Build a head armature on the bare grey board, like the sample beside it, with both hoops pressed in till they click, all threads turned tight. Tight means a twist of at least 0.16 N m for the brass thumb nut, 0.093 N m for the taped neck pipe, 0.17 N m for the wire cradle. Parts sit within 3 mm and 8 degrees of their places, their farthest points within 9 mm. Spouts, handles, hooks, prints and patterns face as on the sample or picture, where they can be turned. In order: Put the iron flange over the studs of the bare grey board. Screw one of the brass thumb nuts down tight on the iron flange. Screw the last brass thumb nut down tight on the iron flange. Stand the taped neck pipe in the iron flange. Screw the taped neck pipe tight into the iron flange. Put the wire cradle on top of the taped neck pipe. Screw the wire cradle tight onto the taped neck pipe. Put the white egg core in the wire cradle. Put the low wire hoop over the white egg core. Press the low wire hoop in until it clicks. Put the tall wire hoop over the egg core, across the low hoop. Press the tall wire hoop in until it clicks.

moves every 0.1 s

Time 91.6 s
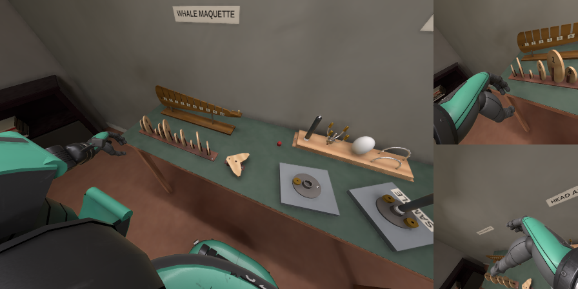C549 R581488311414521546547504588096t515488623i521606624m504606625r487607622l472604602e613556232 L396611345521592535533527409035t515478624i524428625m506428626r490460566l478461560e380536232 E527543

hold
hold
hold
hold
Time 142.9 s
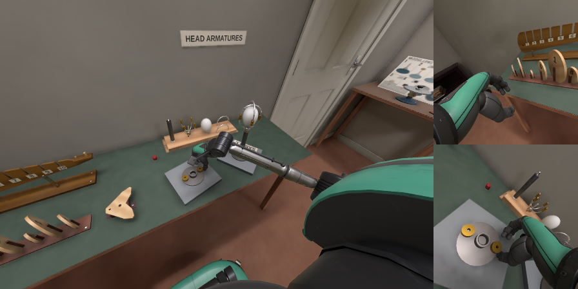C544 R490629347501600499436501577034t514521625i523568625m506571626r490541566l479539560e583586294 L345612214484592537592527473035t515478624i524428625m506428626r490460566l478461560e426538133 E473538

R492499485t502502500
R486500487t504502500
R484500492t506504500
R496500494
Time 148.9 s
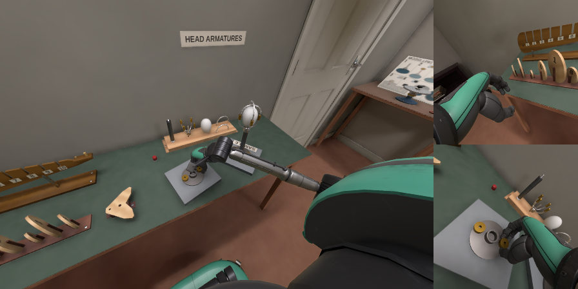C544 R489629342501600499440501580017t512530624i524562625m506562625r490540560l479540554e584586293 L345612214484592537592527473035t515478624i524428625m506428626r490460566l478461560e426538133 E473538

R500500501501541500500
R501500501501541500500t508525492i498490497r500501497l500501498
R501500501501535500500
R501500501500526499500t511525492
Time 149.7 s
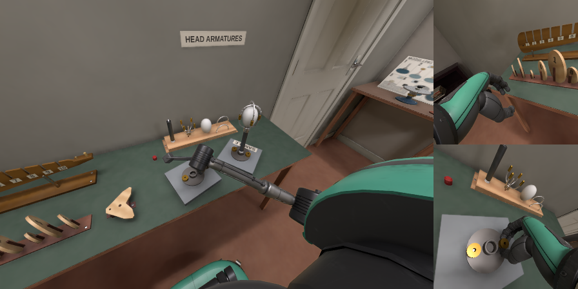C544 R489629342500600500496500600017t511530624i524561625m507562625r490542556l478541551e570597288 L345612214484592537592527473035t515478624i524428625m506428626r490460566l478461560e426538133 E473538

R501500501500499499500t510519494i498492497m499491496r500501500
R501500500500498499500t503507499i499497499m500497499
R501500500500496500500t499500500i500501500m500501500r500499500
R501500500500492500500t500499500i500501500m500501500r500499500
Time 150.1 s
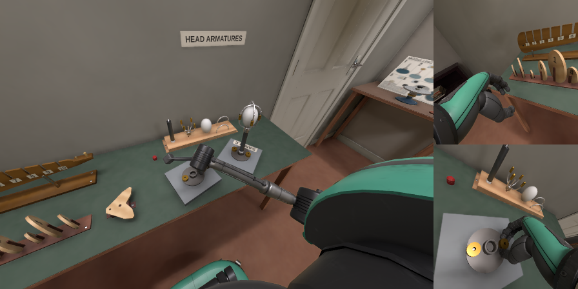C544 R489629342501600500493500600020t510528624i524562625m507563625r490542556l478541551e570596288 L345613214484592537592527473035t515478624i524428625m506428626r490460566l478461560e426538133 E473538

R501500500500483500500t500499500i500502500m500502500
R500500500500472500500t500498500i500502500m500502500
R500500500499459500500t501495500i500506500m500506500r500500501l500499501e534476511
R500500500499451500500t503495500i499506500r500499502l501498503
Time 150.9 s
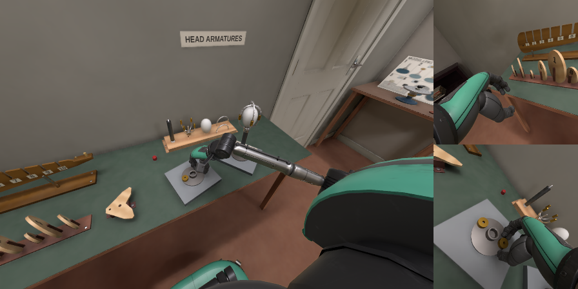C544 R489629342501600500420501560032t515523624i523570625m507570625r490540562l478539556e587582295 L345613214484592537592527473035t515478624i524428625m506428626r490460566l478461560e426538133 E473538

R499499499499498501500r500500502
Rr500500502l501500502
Rr500500502l500500502
R500500500r500500502
Rr500500502
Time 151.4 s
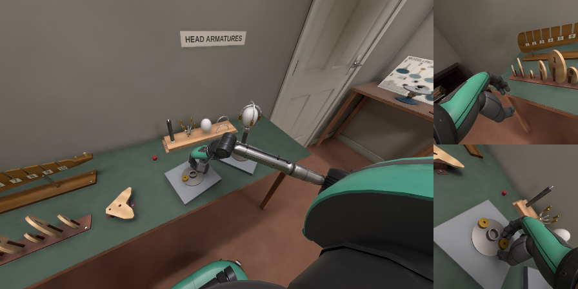C544 R489629342501600500419501559032t515523624i523570625m507570625r490540565l478539559e587582295 L345612214484592537592527473035t515478624i524428625m506428626r490460566l478461560e426538133 E473538

Rl500500501
hold
Rt500505500i500496500m500495500
hold
R500500500t500505500i500496500
R500500500500501500500t500500499i500496500m500495500
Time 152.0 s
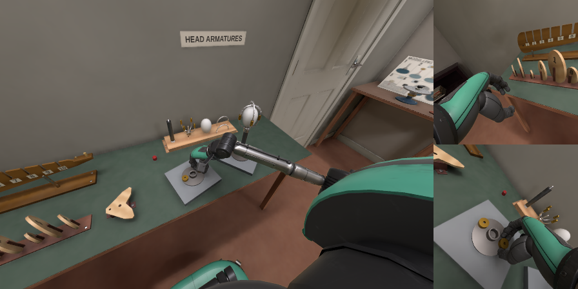C544 R489629342501600500419501559024t515527625i523566625m507565625r490540566l478539560e587582295 L345612214484592537592527473035t515478624i524428625m506428626r490460566l478461560e426538133 E473538

Rt500499500i500496500m500495500
Ri500496500
Ri500495500m500501500
R500500500i500495500
Rt501506499i500498499m499497499
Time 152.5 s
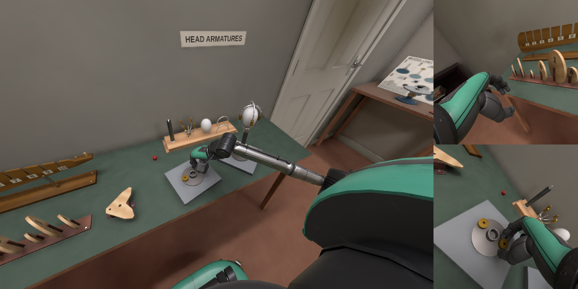C544 R489629342501600500420501560022t515525625i524562626m507564625r490540566l478539560e587582295 L345613214484592537592527473035t515478624i524428625m506428626r490460566l478461560e426538133 E473538

Rt501515496i499495497m499492497r500500497l501500498
R500500500500503500500t501515496m499492497
R500500500500508500500t501512497i499494498m500494498r500500497l501501497
R500500500501513500500t501514496i499493498m500493497r500500497l501501497
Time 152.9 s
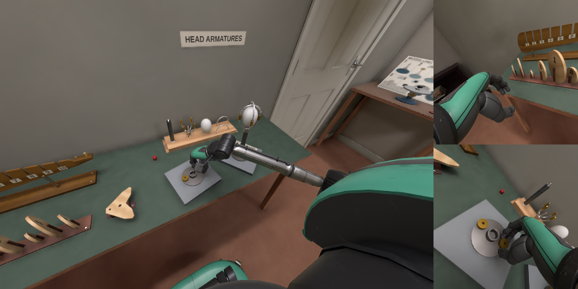C544 R489629342501600499424501565018t514528624i524562625m506561625r490540563l479540557e586583295 L345612214484592537592527473035t515478624i524428625m506428626r490460566l478461560e426538133 E473538

R500500500501514500500t502516496i499492498m500492497r500500497
R500500500500511500500r500500497l500500498
R500500501500506500500r500500497l500500498
Rt505518495i498492498m499490496l500500498
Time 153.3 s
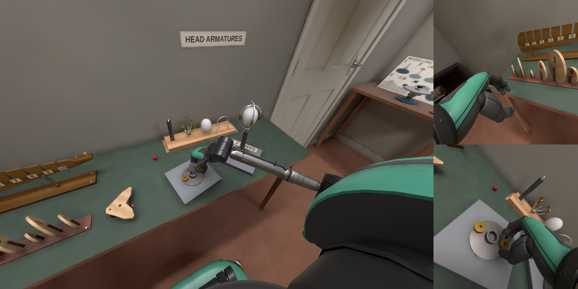C544 R489629342501600500433501574018t513528624i524561625m506561625r490540560l479540554e585586293 L345613214484592537592527473035t515478624i524428625m506428626r490460566l478461560e426538133 E473538

Rt505521493i498491497m499489495r500501497l500501498
Rt506523492i498490496l500501498
Rm500489495
Rr499501499l500501498
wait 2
R500500500500510500500t506523492r500501499
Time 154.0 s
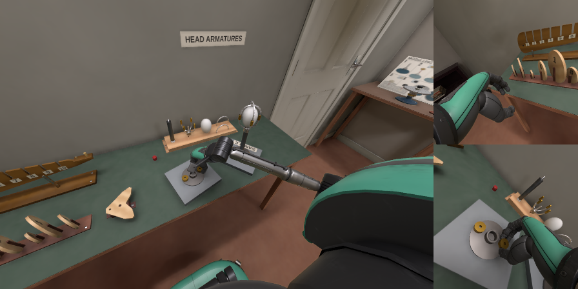C544 R489629342501600500433501574017t513529624i524560625m507561625r490542557l478542551e585586293 L345612214484592537592527473035t515478624i524428625m506428626r490460566l478461560e426538133 E473538

R500500500500520500500
R500500500500525500500
R501500501500524500500
R501499501500516500500t511523492i497491497m498487494r500501500
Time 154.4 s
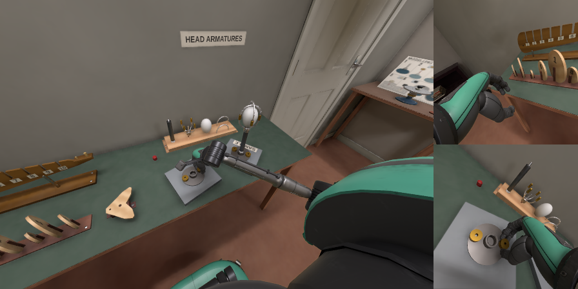C544 R489629342500600500460500592017t509529623i525560624m507562625r490542556l478542551e580591291 L345613214484592537592527473035t515478624i524428625m506428626r490460566l478461560e426538133 E473538

hold
hold
Rt512523493
hold
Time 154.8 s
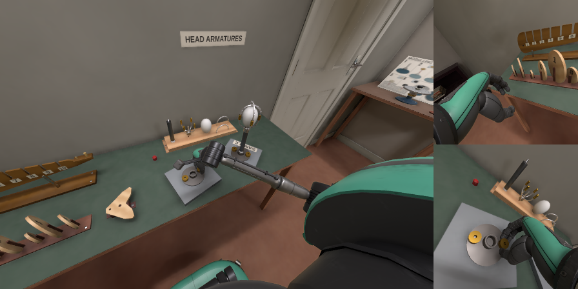C544 R489629342501600500462501593017t512529624i524561625m505560625r490543556l478542551e579592290 L345612214484592537592527473035t515478624i524428625m506428626r490460566l478461560e426538133 E473538

hold
R500500500
Rt510523492i498488496m501492496
hold
Rt505512497i499494498m500496499
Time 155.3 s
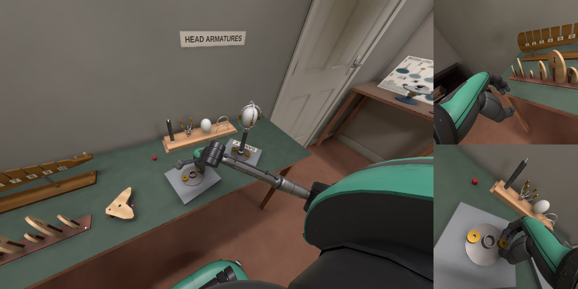C544 R490629342501600500462501593016t514529624i524562625m506558624r490543556l478542551e579591290 L345612214484592537592527473035t515478624i524428625m506428626r490460566l478461560e425538133 E473538

R498500499500499500500t499500500i499500500m499500500
R498500498500497500500t499499500i499501500m499501500
R498500498500494500500t500499500i500502500m499501500
R499500499500487500500t501498500i500502500m500502500
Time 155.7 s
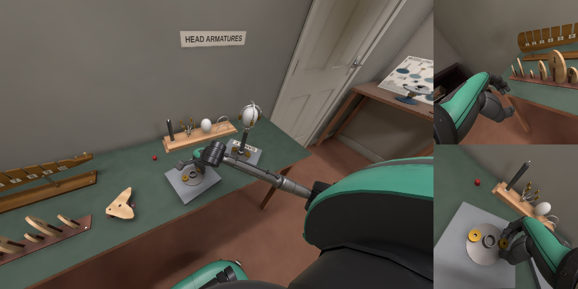C544 R489629342501600500457500590020t513527624i523564625m505560624r490543556l478542551e579591290 L345612214484592537592527473035t515478624i524428625m506428626r490460566l478461560e426538133 E473538

R499500499500476500500t501497500i500503500m500503500e517484509
R500500499499468500500t502495500i500505500m501509500r500498503l500499503
R501500500499465500500m501510500r500497504
R501500500500472501500m501507501r500498507l501498506
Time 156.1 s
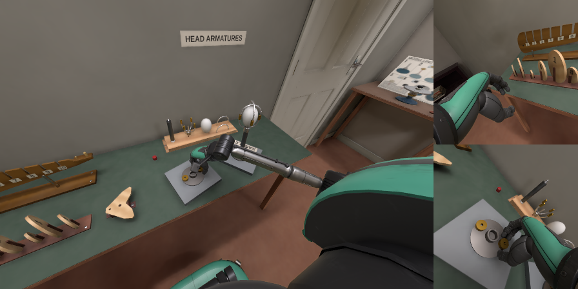C544 R489629342501600500424501565032t515522624i524569625m506569624r490541559l478541553e586584294 L345612214484592537592527473035t515478624i524428625m506428626r490460566l478461560e426538133 E473538

R500500500500485501500t501501500i500502500m501502501l500499503
Rt500502500r500500504
Rr500500502l500500502
Rr500500502
Rr500500502
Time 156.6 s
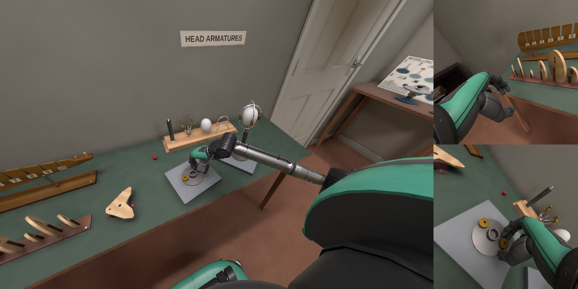C544 R489629342501600500419501559031t515523624i523570625m506570625r490540565l478540557e587582295 L345612214484592537592527473035t515478624i524428625m506428626r490460566l478461560e426538133 E473538

Rl500500502
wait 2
Rt500505500i500496500m500495500l501499501
R500500501500501500500
Ri500496500m500495500
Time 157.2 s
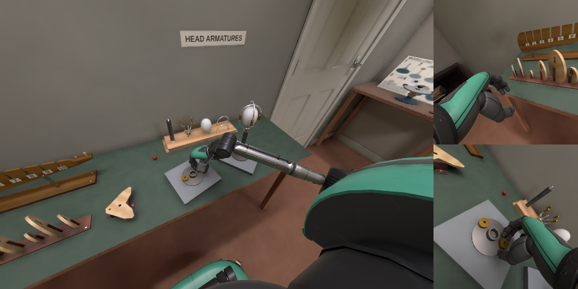C544 R489629342501600500419501559026t515526624i523567625m506566625r490540566l479539560e587582295 L345612214484592537592527473035t515478624i524428625m506428626r490460566l478461560e426538133 E473538

Rt500502500i500495500m500495500
R499500500t500499500m500495500
Ri500495500m500495500
Ri500495500m500499500
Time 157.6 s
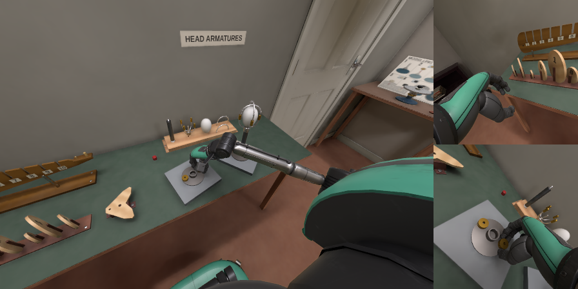C544 R489629342501600500420501559022t515525625i524563625m506562626r490540566l479539560e587582295 L345612214484592537592527473035t515478624i524428625m506428626r490460566l478461560e426538133 E473538

Rt500501500i500497500
Rt501512498i499497499m500495498r500500499l500500499
R501500499500502500500t502521494i499493497m499490496r500500497l500500497
R501500500500506500500i499492497l501500497
R500500500500510500500t502519495i499490497m499489496r500500497
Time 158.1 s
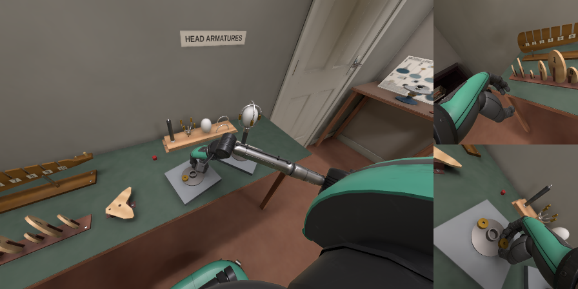C544 R489629342501600500422501562018t514528624i524562625m506560625r490540564l479539557e587582295 L345612214484592537592527473035t515478624i524428625m506428626r490460566l478461560e426538133 E473538

R500500500500513500500t502519495i498489497r500500497l501501497
R500500500500513500500t503520494i498489496
R500500500500509500500m500490495r500500497
Rt506523493i497489496m500488495r500500497l500500498
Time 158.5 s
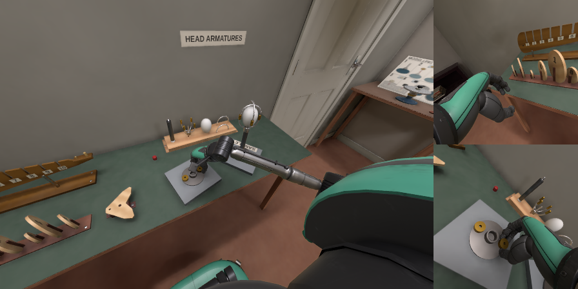C544 R489629342500600500432501574017t512528624i524561625m506560626r490540561l479540555e585585294 L345612214484592537592527473035t515478624i524428625m506428626r490460566l478461560e426538133 E473538

Rt507526491i497488496m500487494l500500498
Rt508526491r500501497l500500498
Ri498487495l500501498
hold
hold
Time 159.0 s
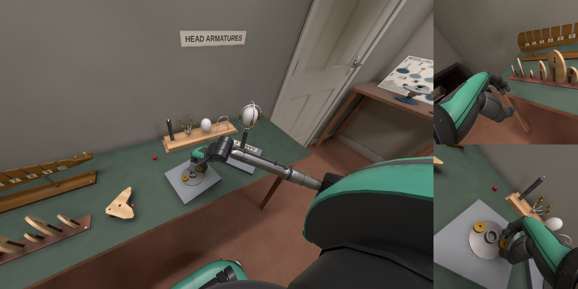C544 R489629342501600500433501574017t512529624i525560625m506560626r490541557l479541551e585585293 L345612214484592537592527473035t515478624i524428625m506428626r490460566l478461560e426538133 E473538

R500500500500510500500t508526491r499501499l500501499
R500500500500520500500
R500500500500525500500
R500500500500524499500t509526491r500502499
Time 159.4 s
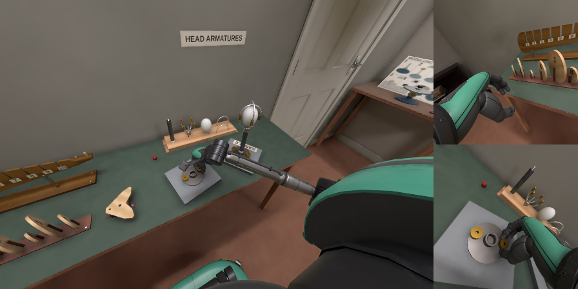C544 R489629342500600500453500588016t511528624i525559625m507561626r490542556l478541551e582589292 L345612214484592537592527473035t515478624i524428625m506428626r490460566l478461560e426538133 E473538

R501500500500516499500
Rt511526491m499485493
R501500501500502500500
hold
Rt512527491
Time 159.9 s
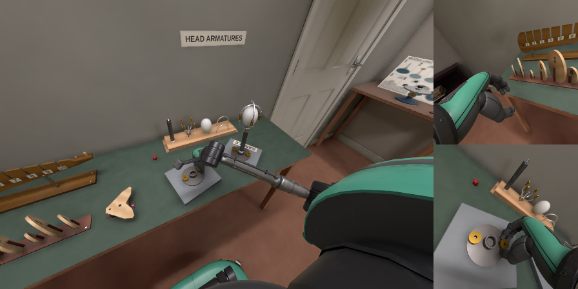C544 R489629342501600500462501592017t512528624i525559625m507561626r490543556l478541551e579591291 L345612214484592537592527473035t515478624i524428625m506428626r490460566l478461560e426538133 E473538

hold
R501500500t513527490
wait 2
Rt507514496i498494498m499492496
R501498500500501500500t499500500i500499500m500499500
R501489501t499499500i500501500m500501500
R500478503501500500500t500498500i500501500m500501500
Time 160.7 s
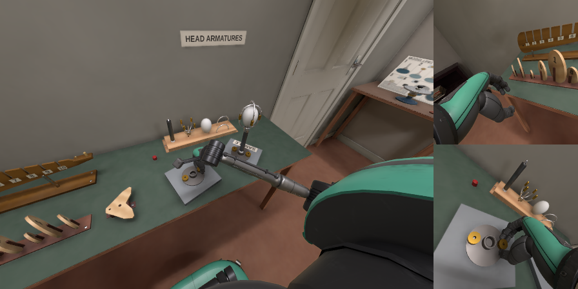C544 R489628342501600500462501593020t511527624i525561625m507563626r490543556l478541551e579591291 L345612214484592537592527473035t515478624i524428625m506428626r490460566l478461560e426538133 E473538

R495467510504496503500t500498499i500502499m500502499
R489463519508493505500t501497500i500505500m500506500r500499502l500499501
R483463529509490505500t502492500i499511500m500511499r500498504l500499503
R478465535508489504500t503494501i499510501m499509500r500496505l500498506e487488521
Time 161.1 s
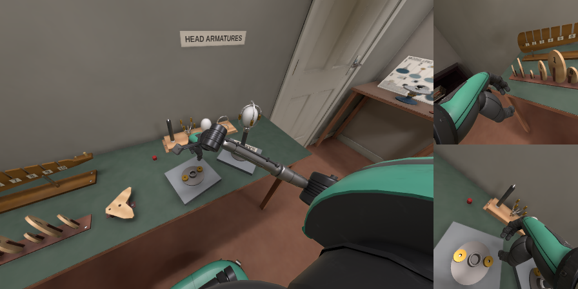C544 R484613351495599509453489588032t513522624i525568625m507570625r490542558l478540552e577588296 L345612214484592537592527473035t515478624i524428625m506428626r490460566l478461560e426538133 E473538

R473468538506488503500t502497500r500498506l501499505
R470471538504489501500i499503500r500500504
R467475538502489500500t501501500r500500502l501500502
R465478538501489499500t501500500r500500502l500500502
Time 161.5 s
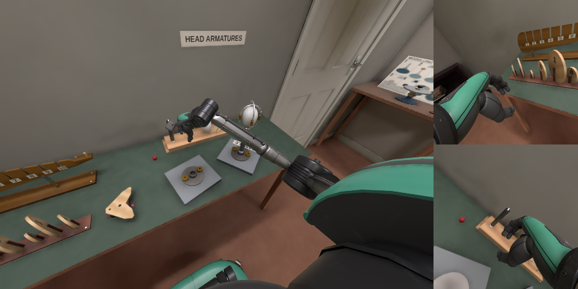C544 R472602367493599513440485579038t514520624i523573625m506573626r490540563l479539557e566583305 L345612214484592537592527473035t515478624i524428625m506428626r490460566l478461560e426538133 E473538

R463481539500489499500r500500502
R462484539498490498500r500500502l500500502
R462487539495491496500r500500502
R463490536493491494500
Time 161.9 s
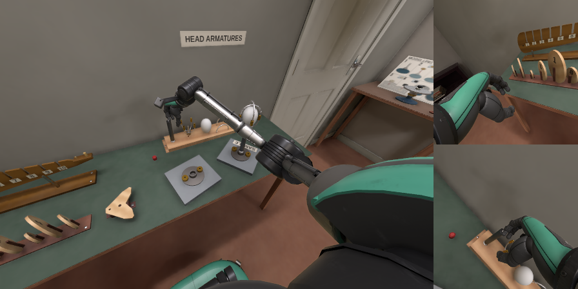C544 R457596382496600507429492570038t515520624i523573625m506573626r490540566l478539559e547573314 L345612214484592537592527473035t515478624i524428625m506428626r490460566l478461560e426538133 E473538

R470493528493493494500
R479496519495495496500
R490499509497498498500
hold
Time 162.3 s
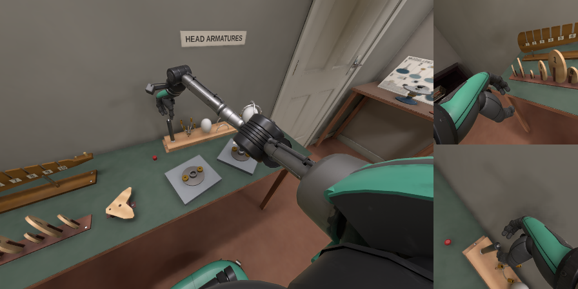C544 R450594389501600500425501566038t515520624i523573625m506573626r490540566l478539559e530560317 L345612214484592537592527473035t515478624i524428625m506428626r490460566l478461560e426538133 E473538

hold
R501500500
hold
hold
R500507500t500505500i500496500m500494500
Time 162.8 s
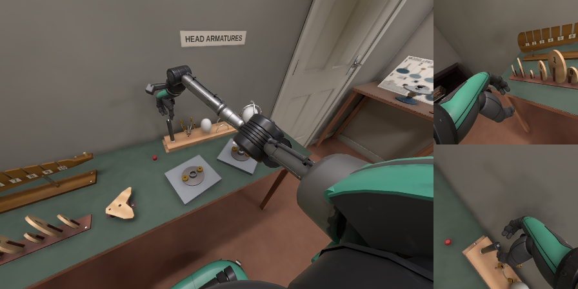C544 R450594389501600500425501566038t515520624i523573625m506573626r490540566l478539559e530560317 L345612214484592537592527473035t515478624i524428625m506428626r490460566l478461560e426538133 E473538

R500515500
R500520500t500505500
R499520500t500504500i500496500m500494499
R500517500t500504500i500496500m500494499
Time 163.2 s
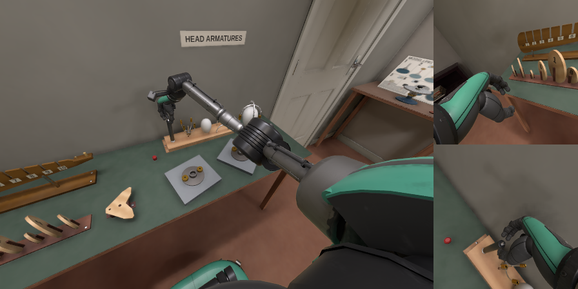C544 R450601389501600500425501566027t515526624i523568625m506567625r490540566l478539559e529563316 L345612214484592537592527473035t515478624i524428625m506428626r490460566l478461560e426538133 E473538

R500514499t500504500m500495500
R500508499t500504500i500496500m500496500
R500503500t500504500i500496500m500496500
R500500500501500500500t500504500m500495500
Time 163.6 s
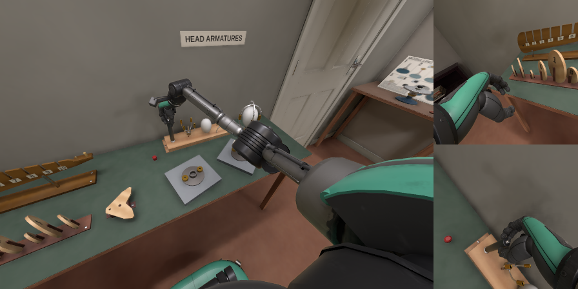C544 R450605389501600500425501566018t515530624i523564625m506561625r490540566l478539559e529564316 L345612214484592537592527473035t515478624i524428625m506428626r490460566l478461560e426538133 E473538

Rt500499500i500496500m500500501
R500500500i500496501m500501500
Ri500496500
Rt500505499i500500499m500497499
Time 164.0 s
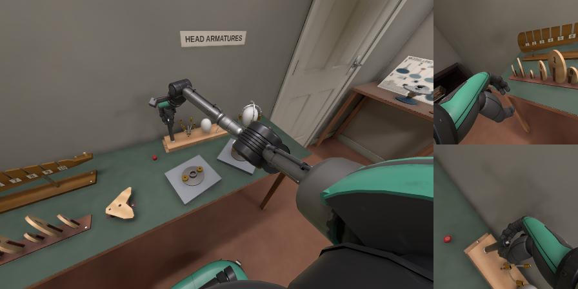C544 R450605389501600501425500566017t515528625i524560626m506561626r490540566l478539559e529564316 L345612214484592537592527473035t515478624i524428625m506428626r490460566l478461560e426538133 E473538

Rt501510498i500499499m500494499r500500498l501500499
Rr500500497l501500497
Ri499497499m500496498
Rt500509498i499496499m500495498r500500497
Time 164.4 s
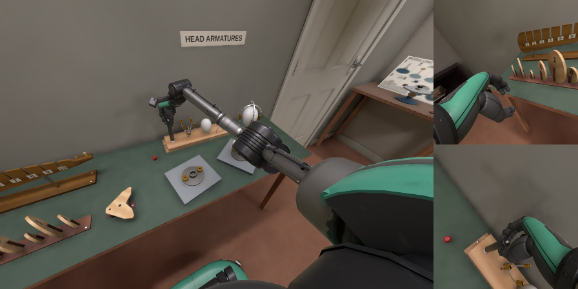C544 R450605389501600501425500566014t516531624i524561625m507559626r490540563l479539557e529564316 L345612214484592537592527473035t515478624i524428625m506428626r490460566l478461560e426538133 E473538

R500494500t500510497i499495498m499494497r500500497l500500498
R500484500l500500498
R502473498500497500500t500511497r500500497l500500498
R505468493500493500500r500500497l501501498
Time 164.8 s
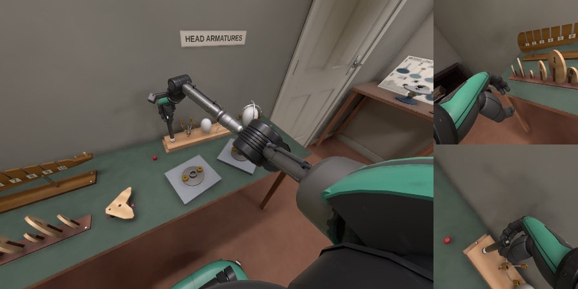C544 R450600389501600501424500565013t516531624i524561625m506559625r490540560l479540555e530563316 L345612214484592537592527473035t515478624i524428625m506428626r490460566l478461560e426538133 E473538

R508469487500487500500t500512496i499495498m500494497l501501498
R511473481500483500500t500513496i499494498m500493497r500501498l500501498
R514478477499480500500t500514496l500500498
R516482474499479499500r499501498l500501498
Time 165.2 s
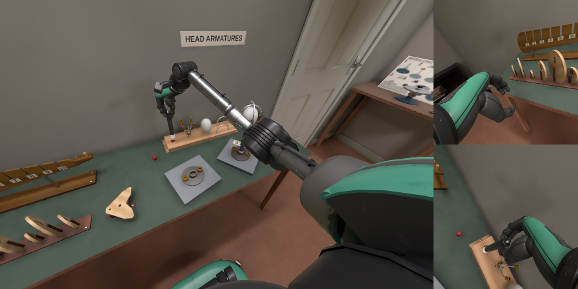C544 R454590383501600501414500551013t516532624i524561625m506559625r491540558l479541553e536563318 L345612214484592537592527473035t515478624i524428625m506428626r490460566l478461560e426538133 E473538

R517485472499478500500r499501499l500501499e522504502
R517488471500478500500t500513496i499493498e522504501
R518490471500478500500r500502499e521505500
R518491471499479500500
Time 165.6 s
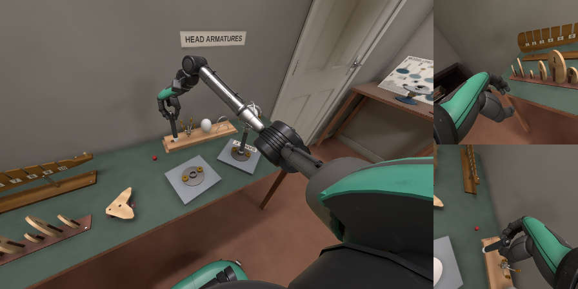C544 R461584371501600502402500520013t516532624i524560625m506559625r490542557l478542551e545566318 L345613214484592537592527473035t515478624i524428625m506428626r490460566l478461560e426538133 E473538

R519494470499479499500
R518496470499479499500
R518498469499478500500
R518499470499478500500
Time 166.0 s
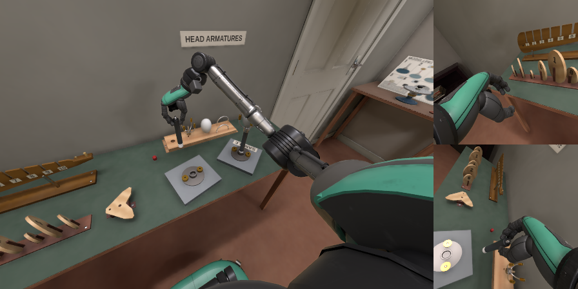C544 R468582359501600502400501491013t516532624i524560625m506559625r490543556l478542551e552568317 L345612214484592537592527473035t515478624i524428625m506428626r490460566l478461560e426538133 E473538

R519502470499478500500
R518504470499479500500
R518507470499479500500
R517509471499479499500
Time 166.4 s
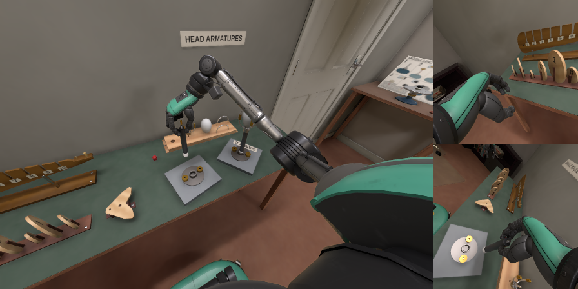C544 R475584347500600502407500463013t516532624i524560625m506559625r490543556l478542551e557571315 L345612214484592537592527473035t515478624i524428625m506428626r490460566l478461560e426538133 E473538

R517513473499479499500
R515518475499479500500
R511522481499483500500
R507524489499490500500
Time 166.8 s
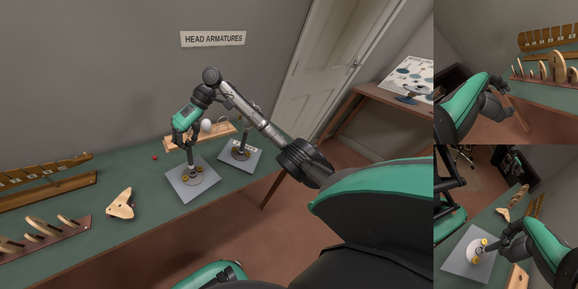C544 R481590337500600501421500439013t516532624i524560625m506559625r490543556l478542551e561575312 L345612214484592537592527473035t515478624i524428625m506428626r490460566l478461560e426538133 E473538

R503519495500496499500
R501510498
R500501500500499500500
hold
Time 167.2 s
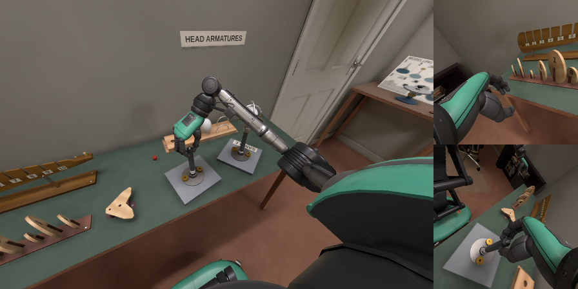C544 R482595336500600501423501436013t516532624i524560625m506559625r490543556l478542551e562577311 L345612214484592537592527473035t515478624i524428625m506428626r490460566l478461560e426538133 E473538

R500499500
hold
hold
R501500500499501501500
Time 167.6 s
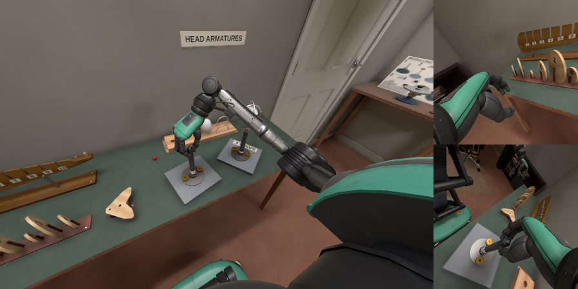C544 R482595336500600501424501435013t516532624i524560625m506559625r490543556l478542551e562577311 L345612214484592537592527473035t515478624i524428625m506428626r490460566l478461560e426538133 E473538

R501502501
R501504501499500501500
R501506500
R500507499
